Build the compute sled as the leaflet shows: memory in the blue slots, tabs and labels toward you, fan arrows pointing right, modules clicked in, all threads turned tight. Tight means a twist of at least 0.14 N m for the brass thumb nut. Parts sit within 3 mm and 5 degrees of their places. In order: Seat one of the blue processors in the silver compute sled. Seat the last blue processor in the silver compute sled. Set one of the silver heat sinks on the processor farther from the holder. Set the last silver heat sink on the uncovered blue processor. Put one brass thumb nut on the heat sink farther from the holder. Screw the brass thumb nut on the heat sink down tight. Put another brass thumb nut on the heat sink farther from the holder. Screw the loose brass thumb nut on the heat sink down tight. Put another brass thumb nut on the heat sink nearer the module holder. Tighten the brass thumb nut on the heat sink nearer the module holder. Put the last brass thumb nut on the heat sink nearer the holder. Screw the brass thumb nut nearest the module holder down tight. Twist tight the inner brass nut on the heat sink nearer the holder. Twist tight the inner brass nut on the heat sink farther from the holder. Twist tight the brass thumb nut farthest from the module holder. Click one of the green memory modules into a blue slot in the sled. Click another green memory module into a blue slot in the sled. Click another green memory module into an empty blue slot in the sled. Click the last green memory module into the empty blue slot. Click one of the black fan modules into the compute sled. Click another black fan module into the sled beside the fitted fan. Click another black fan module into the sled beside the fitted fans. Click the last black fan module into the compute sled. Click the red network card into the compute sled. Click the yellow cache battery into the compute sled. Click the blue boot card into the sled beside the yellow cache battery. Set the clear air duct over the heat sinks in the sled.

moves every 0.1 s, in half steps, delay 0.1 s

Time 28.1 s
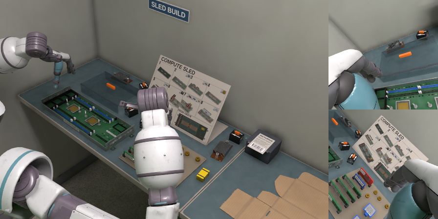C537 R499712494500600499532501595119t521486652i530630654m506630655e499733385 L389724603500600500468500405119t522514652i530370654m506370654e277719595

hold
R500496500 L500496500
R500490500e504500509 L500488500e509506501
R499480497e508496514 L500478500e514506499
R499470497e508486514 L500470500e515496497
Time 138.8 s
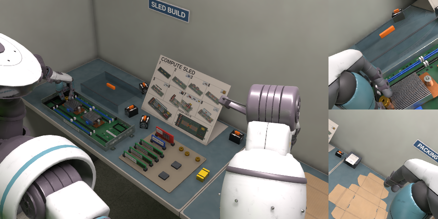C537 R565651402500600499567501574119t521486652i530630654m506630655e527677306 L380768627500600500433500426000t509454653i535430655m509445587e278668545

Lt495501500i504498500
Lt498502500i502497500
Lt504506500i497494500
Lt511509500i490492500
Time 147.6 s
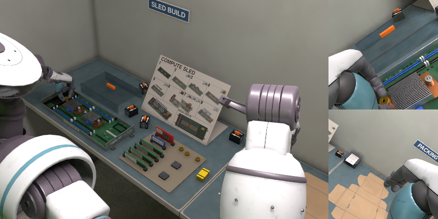C537 R565651402500600499567501574119t521486652i530630654m506630655e527677306 L380768627500600500433500426005t521459653i524423655m509445587e279668545

Lt498489498i503513497
Lt498488498i504513497
Lt498487497i505513496
Lt498486497i505513496
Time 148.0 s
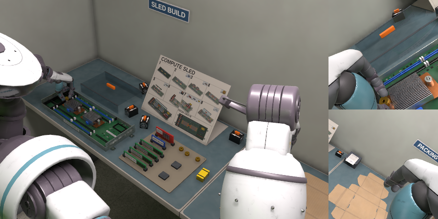C537 R565651402500600499567501574119t521486652i530630654m506630655e527677306 L381768627500600500433500426003t517458653i527424655m509445587e279668545

Lt499486497i504514496
Lt500486498i503514496
Lt501486498
Lt497497500i503503500
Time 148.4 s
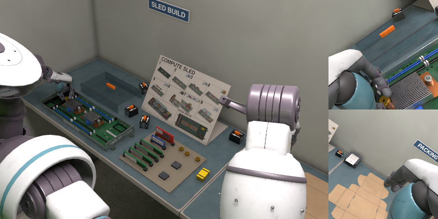C537 R565651402500600499567501574119t521486652i530630654m506630655e527677306 L380768627500600500433500426000t510454653i535428654m509445587e279668545

Lt496500500i503500500
Lt495502500i504498500
Lt498503500i502497500
Lt504507500i497494500
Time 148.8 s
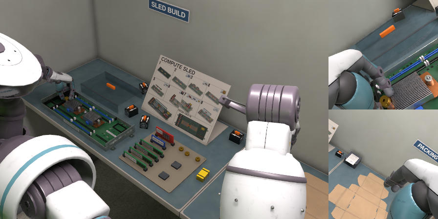C537 R565651402500600499567501574119t521486652i530630654m506630655e527677306 L380768627500600500433500426000t505454653i539428654m509445587e279668545

Lt511509500i490492500
Lt514508500i486493500
Lt511504500i489497500
Lt507496499i495504499
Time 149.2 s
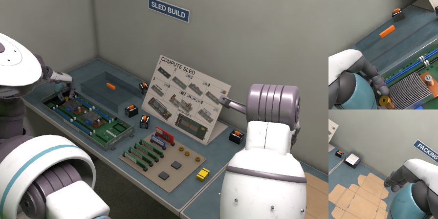C537 R565651402500600499567501574119t521486652i530630654m506630655e527677306 L380768627500600500433500426010t517463653i527420655m509445587e279668545

Lt504489498i499511498
Lt503486497i501513497
Lt499489498i501512497
Lt498489498i502512497
Lt497489497i503512497
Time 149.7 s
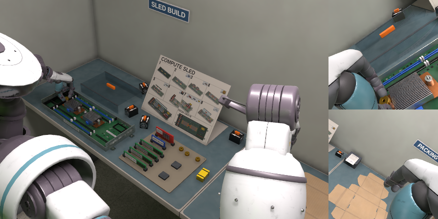C537 R565651402500600499567501574119t521486652i530630654m506630655e527677306 L380768627500600500433500426004t521459652i524423654m509445587e279668545

L500502500t497488497i505513497
Lt497487497i505513496
Lt498486498i505514497
Lt499485498
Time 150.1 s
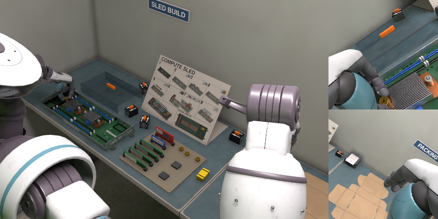C537 R565651402500600499567501574119t521486652i530630654m506630655e527677306 L380768627500600500433500426002t515458653i529425655m509445587e279668545

Lt500485498i502514497
Li500513496
Lt497498499i503502499
Lt495501500i504498500
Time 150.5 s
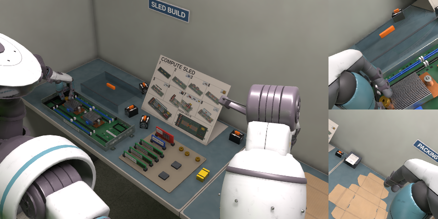C537 R565651402500600499567501574119t521486652i530630654m506630655e527677306 L380768627500600500433500426000t508453653i536431655m509445587e279668545

Lt496502500i503496500
Lt501505500i499494500
Lt508508500i493491500
Lt514509500i488491500
